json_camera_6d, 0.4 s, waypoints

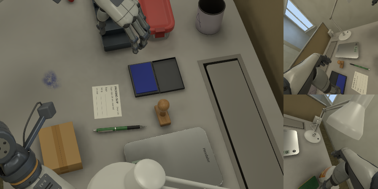R -140 218 890, -1 54 84, 84 46 -29, 96, tips 15 -12 123, 21 106 124, 4 106 125, -13 107 122, -28 104 102. L -52 -130 1107, 1 55 83, -84 -45 31, 84, tips 15 3 124, 21 -95 125, 4 -97 125, -13 -97 122, -28 -98 106. Camera 1103, 1 -54 -84
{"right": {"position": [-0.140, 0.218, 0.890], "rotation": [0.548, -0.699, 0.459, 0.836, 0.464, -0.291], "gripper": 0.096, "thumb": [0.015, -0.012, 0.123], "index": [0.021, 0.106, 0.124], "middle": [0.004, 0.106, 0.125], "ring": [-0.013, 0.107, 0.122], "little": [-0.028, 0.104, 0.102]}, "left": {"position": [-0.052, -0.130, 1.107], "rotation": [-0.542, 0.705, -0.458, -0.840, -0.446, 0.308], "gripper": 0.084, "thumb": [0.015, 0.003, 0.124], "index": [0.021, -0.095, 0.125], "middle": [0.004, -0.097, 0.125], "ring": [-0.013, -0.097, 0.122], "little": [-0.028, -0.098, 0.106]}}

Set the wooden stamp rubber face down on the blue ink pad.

{"right": {"position": [-0.140, 0.218, 0.890], "rotation": [0.548, -0.699, 0.459, 0.836, 0.465, -0.291], "gripper": 0.096, "thumb": [0.015, -0.012, 0.123], "index": [0.021, 0.106, 0.124], "middle": [0.004, 0.106, 0.125], "ring": [-0.013, 0.107, 0.122], "little": [-0.028, 0.104, 0.102]}, "left": {"position": [-0.014, -0.075, 1.146], "rotation": [-0.500, 0.727, -0.472, -0.856, -0.333, 0.395], "gripper": 0.056, "thumb": [0.015, -0.010, 0.125], "index": [0.021, -0.083, 0.125], "middle": [0.004, -0.080, 0.125], "ring": [-0.012, -0.081, 0.122], "little": [-0.027, -0.086, 0.109]}}
